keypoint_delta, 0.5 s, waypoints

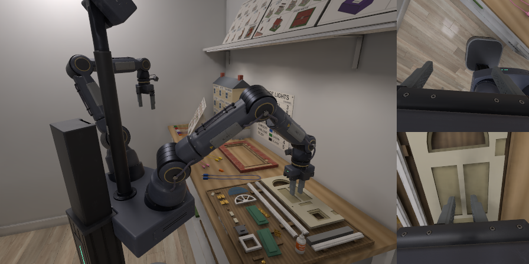R 397 540 777, 0 100 0, 97 0 26, 28. L -300 240 1197, 0 100 0, 74 0 -67, 110. Base. Camera 1471, -1 32 95, 100 3 0

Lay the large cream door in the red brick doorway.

R500512500527500507474500493 L500500500500500500500500500 B500500500
